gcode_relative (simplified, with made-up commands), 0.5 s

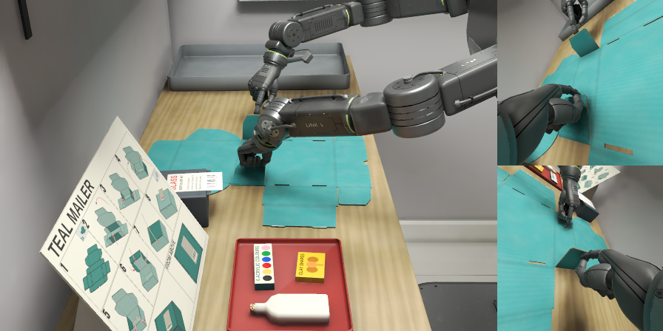R 614 -143 63, 0 0 -100, 62 79 0, 0, tips 28 66 80, 26 98 99, 4 34 54, -8 32 49, -19 31 46. L 625 119 13, 0 0 -100, -58 82 0, 0, tips 27 -66 79, 24 -92 102, 4 -34 54, -8 -31 50, -19 -31 45. Camera 570 1423 719, 5 -88 -46, -100 -5 -3

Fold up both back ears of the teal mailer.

T1 G91 G1 X2.2 Y38.7 Z-41.3 A0.0 B0.2 C1.2 S0.0
T1 M100 (index) -0.5 -1.1 -0.1
T2 G91 G1 X-2.9 Y38.0 Z38.0 A-0.1 B0.1 C-1.3 S0.0
T2 M100 (thumb) 1.0 0.8 -0.3
T2 M100 (index) -0.2 -1.6 0.0
